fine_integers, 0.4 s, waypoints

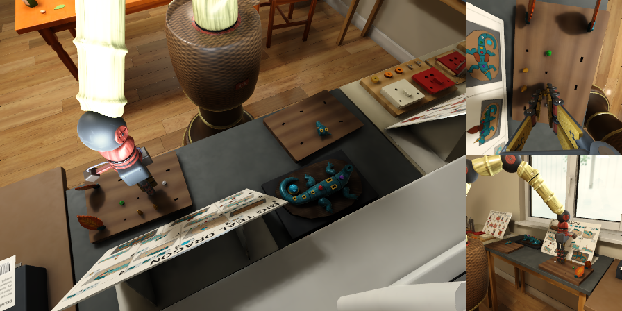R 438 -494 55, 0 0 -100, -100 6 0, 9. Camera 806 -441 694, -43 27 -86, 56 83 -2
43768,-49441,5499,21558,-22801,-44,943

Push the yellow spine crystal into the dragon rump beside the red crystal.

46886,-36097,8972,21558,-22807,-45,0
